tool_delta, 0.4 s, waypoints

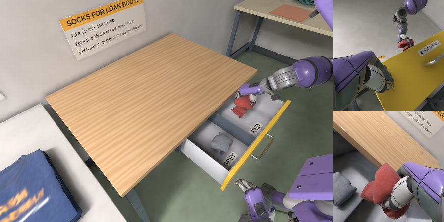R 344 644 594, 0 100 0, -82 0 57, 15, tips 16 24 125, 21 55 126, 4 54 126, -13 49 123. L 286 756 260, -21 57 80, 14 82 -55, 0, tips 15 -41 124, 21 -51 126, 4 -50 125, -12 -51 122. Base. Camera 1477, -2 75 66, 100 3 0

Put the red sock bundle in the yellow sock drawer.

R488490589498500505485t500506499i500498499m500498499r500498499 L500500499501500499501t500496499i499503499m500500500r500500500 B500500500
